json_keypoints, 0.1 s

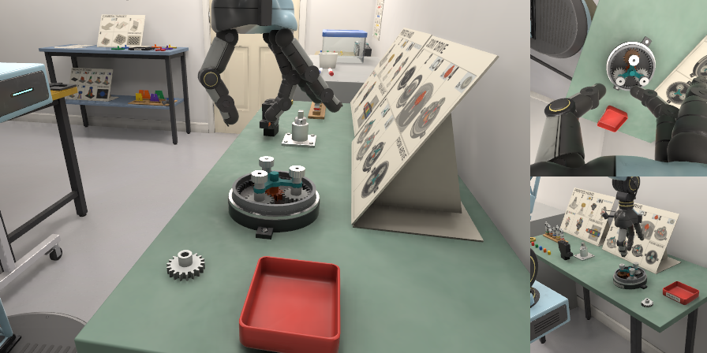R 615 32 175, -1 0 -100, 93 37 -1, 41, tips 0 -34 176, 30 121 160, 0 31 178, -30 121 160. Camera 681 -533 313, -7 91 -40, 100 8 1
{"arm": {"points": [616.2, 32.0, 295.4, 586.7, 20.3, 175.7, 643.7, 42.9, 175.1], "thumb": [0.0, -34.1, 175.8], "index": [30.3, 120.8, 160.5], "middle": [0.0, 30.5, 177.9], "ring": [-30.3, 120.9, 160.4]}}

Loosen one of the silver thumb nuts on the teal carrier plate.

{"arm": {"points": [617.0, 29.1, 289.9, 587.3, 27.8, 170.1, 645.1, 30.2, 169.7], "thumb": [0.0, -32.4, 175.7], "index": [30.3, 124.3, 157.1], "middle": [0.0, 28.9, 177.7], "ring": [-30.3, 124.4, 157.1]}}
